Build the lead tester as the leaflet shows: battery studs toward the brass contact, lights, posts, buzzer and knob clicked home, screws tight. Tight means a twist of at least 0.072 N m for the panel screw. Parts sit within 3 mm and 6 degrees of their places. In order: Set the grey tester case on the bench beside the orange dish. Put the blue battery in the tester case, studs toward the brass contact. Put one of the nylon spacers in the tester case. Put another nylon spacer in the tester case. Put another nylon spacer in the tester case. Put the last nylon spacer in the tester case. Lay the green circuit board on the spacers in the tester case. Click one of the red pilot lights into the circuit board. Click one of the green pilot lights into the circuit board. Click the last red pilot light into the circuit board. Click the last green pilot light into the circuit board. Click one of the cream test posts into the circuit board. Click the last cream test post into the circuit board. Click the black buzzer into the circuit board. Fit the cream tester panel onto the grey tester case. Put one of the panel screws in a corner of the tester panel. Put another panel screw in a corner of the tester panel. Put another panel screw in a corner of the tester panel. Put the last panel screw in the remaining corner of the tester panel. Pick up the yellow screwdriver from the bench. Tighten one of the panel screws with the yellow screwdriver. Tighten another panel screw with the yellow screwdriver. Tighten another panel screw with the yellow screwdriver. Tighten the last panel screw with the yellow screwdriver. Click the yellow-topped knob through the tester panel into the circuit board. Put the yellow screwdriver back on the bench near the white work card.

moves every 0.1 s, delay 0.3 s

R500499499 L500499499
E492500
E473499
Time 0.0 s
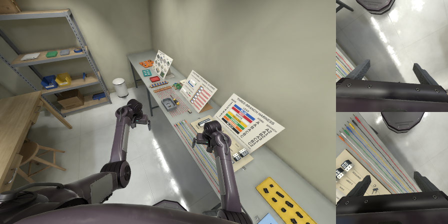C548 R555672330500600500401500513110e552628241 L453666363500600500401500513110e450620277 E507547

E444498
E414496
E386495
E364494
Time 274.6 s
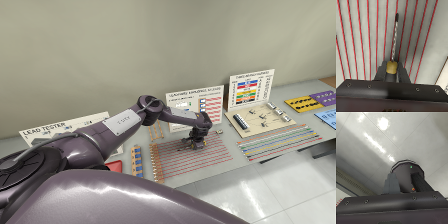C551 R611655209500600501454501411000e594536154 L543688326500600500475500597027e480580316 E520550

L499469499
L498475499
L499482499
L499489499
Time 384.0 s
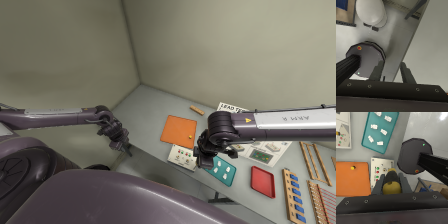C551 R537641289501600499495499400033e599537272 L435668317500600500523500597043e381557286 E520550

R500499499501444501500e494487499
R501499499501445500500
R501499499500445500500
R500499499500445500500e493488500
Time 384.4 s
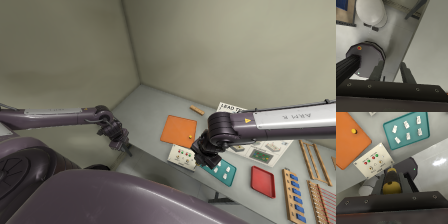C551 R537641289501600500572499431033e597532272 L435668317500600500523500597043e381557286 E520550

R501499499501445501500
R501499498500444501500e493487498
R500499498500444500500
R500499498500445500500
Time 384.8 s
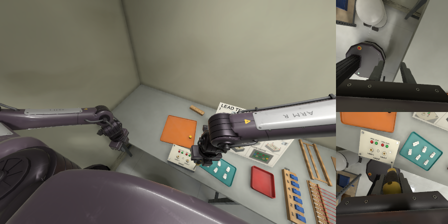C551 R537641289500600501600499509033e594527272 L435668317500600500523500597043e381557286 E520550

R500499499500445500500e489488500
R501499499501444501500
R501499498500444501500
R501499498500445500500
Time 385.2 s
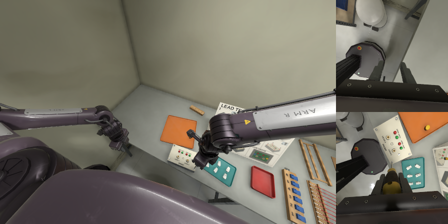C551 R537641289500600501559500581033e590521272 L435668317500600500523500597043e381557286 E520550

R501500499501449500500e494497501
R500503499500468500500
R500506499500493500500
R501504499500522500500
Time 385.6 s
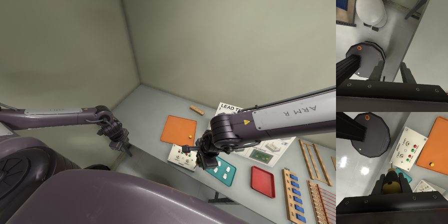C551 R537641289499600500478500598033e586516271 L435668317500600500523500597043e381557286 E520550

R501501498500545500500
R501500498500554500500
R501500498500555500500
R501500499500556500500
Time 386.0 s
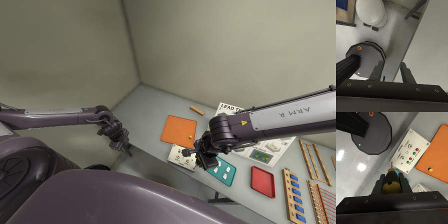C551 R537643289499600500484500599033e586518272 L435668317500600500523500597043e382557286 E520550

R501500499500556500500e508513501
R501500499500555500500
R500500499500555500500
R500500499500556500500e506512502
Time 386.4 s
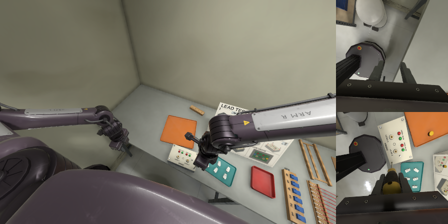C551 R537643289499600501565499576033e592525272 L435668317500600500523500597043e381557286 E520550

R501500499500556500500
R501500499500555500500
R501500498500555500500e505512500
R501500498500556500500
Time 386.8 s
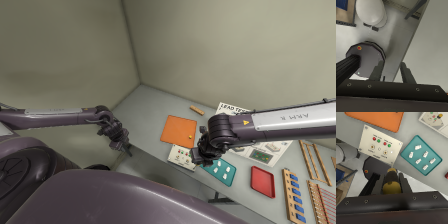C551 R537643289501600501600499501033e595530273 L435668317500600500523500597043e381557286 E520550

R500500498500556500500
R500500499500555500500e503511501
R500500499500555500500
R501500499500555500500e502508500
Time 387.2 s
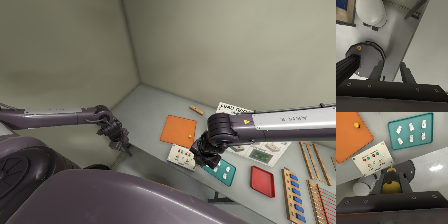C551 R537643289501600501566500425033e598536272 L435668317500600500523500597043e381557286 E520550

R501500499500555500500e503505499
R501500498500556500500
R500500498500556500500e504510499
R500500499500555500500
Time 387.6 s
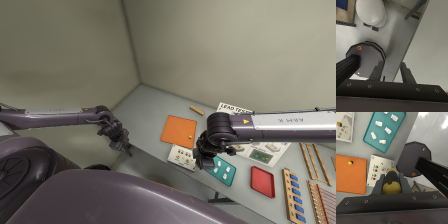C551 R537643289501600499488500401033e600540272 L435668317500600500523500597043e381557286 E520550

R500500499500551500500
R501500499500532500500
R501500498500511501500
hold
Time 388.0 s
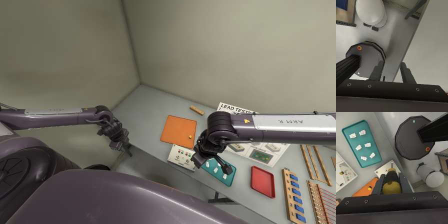C551 R537643289501600499417500444033e601544272 L435668317500600500523500597043e381557286 E520550

hold
R500496499
R500493499500496500500
R500495499500476500500e495490502
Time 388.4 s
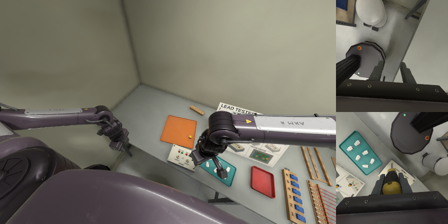C551 R537643289500600499408499461033e603547271 L435668317500600500523500597043e381557286 E520550

R501498498500455500500e493487503
R501498499501446500500
R501499499501445500500
R501499499500445500500e494489502
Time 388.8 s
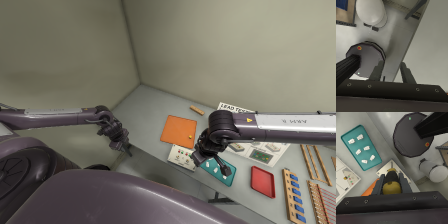C551 R537641289500600499421499438033e602544271 L435668317500600500523500597043e381557286 E520550

R500499499500445500500
R500499499500445500500
R501499498500445500500e494487501
R501499498501444501500
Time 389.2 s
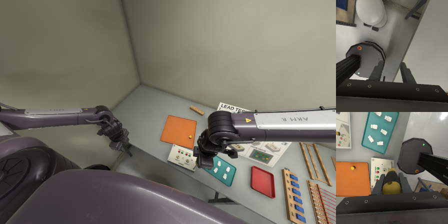C551 R537641289501600500505499400033e599538272 L435668317500600500523500597043e381557286 E520550

R500499499501444501500
R501500499500445500500e493488501
R501500499500445500500
R500499499501445500500
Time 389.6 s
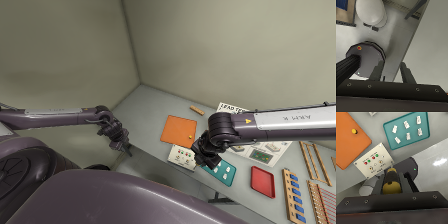C551 R537641289501600501572500431033e598534272 L435668317500600500523500597043e381557286 E520550

R500499499501444500500e493486499
R501499499500444500500
R500499498500445500500
R500499498500445501500e492488499
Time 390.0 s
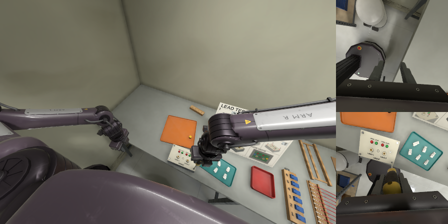C551 R537641289500600502598499519033e594527272 L435668317500600500523500597043e381557286 E520550

R501499498500444500500
R501499499500444500500
R500499499500445500500e489488500
R501499499500445501500
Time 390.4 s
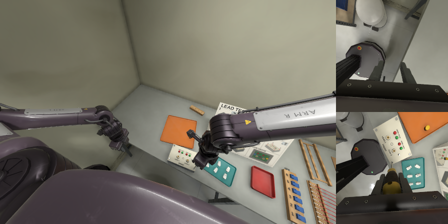C551 R537641289499600501559500581033e592523272 L435668317500600500523500597043e381557286 E520550

R501500498500448500500
R501503498500468500500
R500505499500493500500
R501504499500523500500e502507503
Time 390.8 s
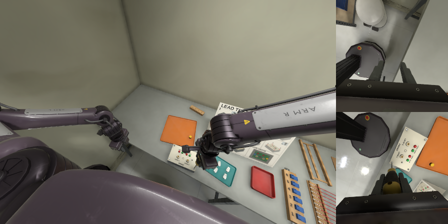C551 R537641289499600500478500598033e587518271 L435668317500600500523500597043e381557286 E520550

R501501499500545500500e507511502
R501500498500554500500
R501500498500555500500
R501500499500555500500e510513501
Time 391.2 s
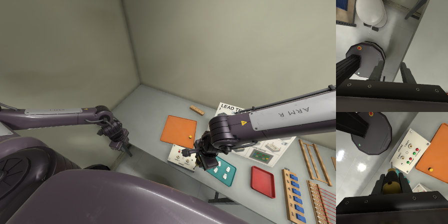C551 R537643289499600500485500599033e586518272 L435668317500600500523500597043e382557286 E520550

R501500499500556500500
R500500499500556500500
R500500499500555500500e506512501
R501500499500555500500
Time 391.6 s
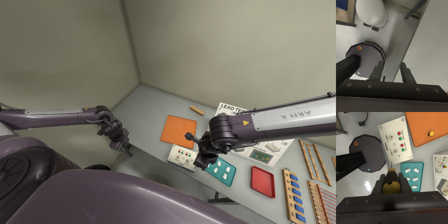C551 R537643289499600501564500577033e591524272 L435668317500600500523500597043e381557286 E520550

R501500498500556500500
R501500498500556500500e506513501
R501500499500555500500
R500500499500555500500
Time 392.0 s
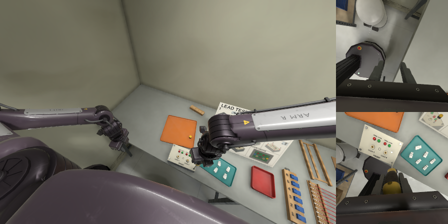C551 R537643289501600501600499501033e595529272 L435668317500600500523500597043e381557286 E520550

R500500499500556500500e504511501
R501500498500555500500
R501500498500555500500
R500500498500556500500e503512500
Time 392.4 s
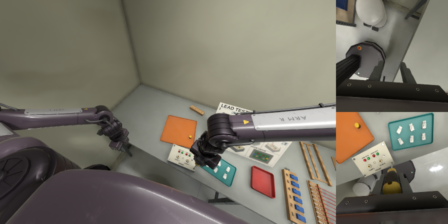C551 R537643289501600501566499425033e598536273 L435668317500600500523500597043e381557286 E520550

R500500499500556500500
R500500499500555500500
R501500499500555501500e506511497
R501500499500555501500
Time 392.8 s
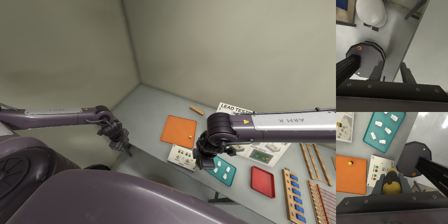C551 R537643289502600500487500401033e600540272 L435668317500600500523500597043e381557286 E520550

R500500498500552500500
R500500498500532500500
hold
R500500499500501500500
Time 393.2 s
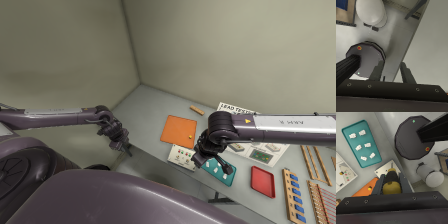C551 R537643289500600499417500444033e602545271 L435668317500600500523500597043e381557286 E520550

hold
R500499499
R501496498
R501493498500496501500
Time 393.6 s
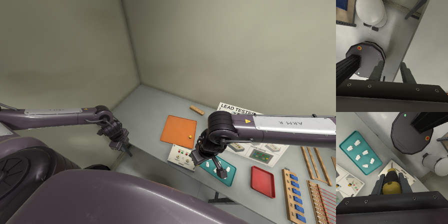C551 R537643289500600499408500460033e603548271 L435668317500600500523500597043e381557286 E520550

R501495499500476500500e498490501
R500498499501455500500e494487503
R500499499501447500500
R501499499500445500500
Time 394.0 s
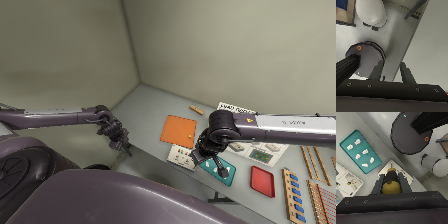C551 R537641288500600499412499453033e603547270 L435668317500600500523500597043e381557286 E520550

R501499499500445500500e494487502
R501499499500445500500
R500499499500445500500
R500499498501445500500
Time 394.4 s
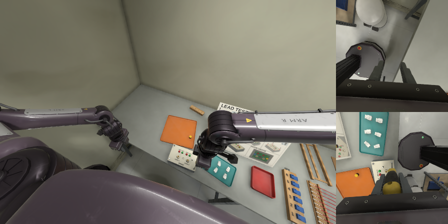C551 R537641289501600499474499404033e601542271 L435668317500600500523500597043e381557286 E520550

R501499498501444501500e496487499
R501499499500444500500
R501499499500445500500
R500500499500445500500e495488500
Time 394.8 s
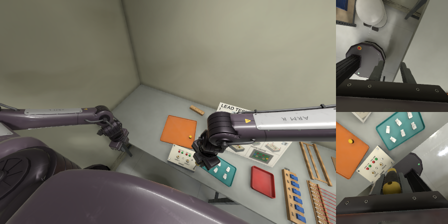C551 R537641288501600501555500417033e599537272 L435668317500600500523500597043e381557286 E520550

R500500499500445501500
R501499499500445500500
R501499498501444500500e493487500
R500499498501444501500
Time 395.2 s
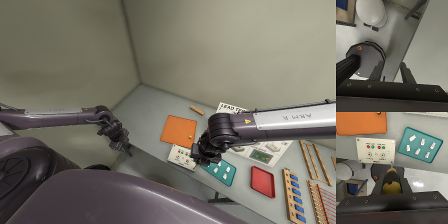C551 R537641289501600501599499487033e596531272 L435668317500600500523500597043e381557286 E520550

R500499499500445501500
R500499499500445500500e490487500
R501499499500444500500
R501499498500444500500
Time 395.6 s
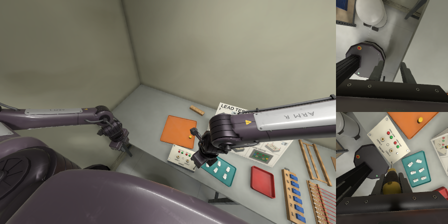C551 R537642289499600501574500567033e594526272 L435668317500600500523500597043e381557286 E520550

R500499498500445500500e488487500
R501500498500449500500
R501503499500468501500
R501505499500493501500
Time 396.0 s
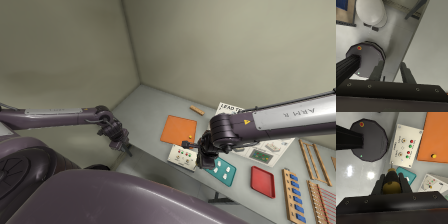C551 R537641289499600500498500600033e590521272 L435668317500600500523500597043e381557286 E520550

R501504499500522500500
R501501499500545499500
R500500498500554500500e509512501
R501500498500555500500
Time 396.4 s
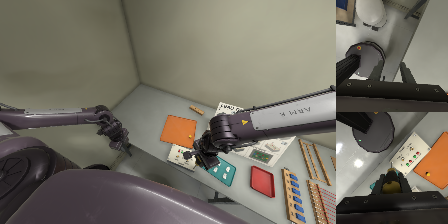C551 R537643289499600500467500594033e587518272 L435668317500600500523500597043e382557286 E520550

R501500499500555500500
R501500499500556500500
R501500499500556500500e506512501
R501500499500555500500
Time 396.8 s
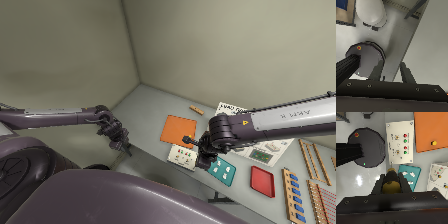C551 R537643289499600501546499589033e591523272 L435668317500600500523500597043e381557286 E520550

R500500498500555500500
R500500498500556500500
R501500499499556500500e505512501
R501500499499555500500
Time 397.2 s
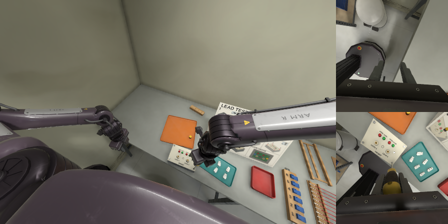C551 R537643289500600501597500523033e595529272 L435668317500600500523500597043e381557286 E520550

R500500498500555500500
R500500498500555500500e505511500
R501500498500555500500
R500500498500556500500
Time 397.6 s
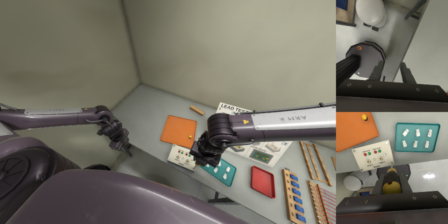C551 R537643289501600500581499441033e598535272 L435668317500600500523500597043e381557286 E520550

R500500498500556500500e503511500
R501500499500555501500
R501500499500555501500
R500500499500556500500e504511499
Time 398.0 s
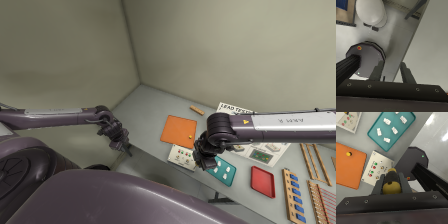C551 R537643289502600500508500400033e600541272 L435668317500600500523500597043e381557286 E520550

R500500499500556500500e503507499
R500500499500551500500e500497500
R500500499500531500500
R500500498500511500500
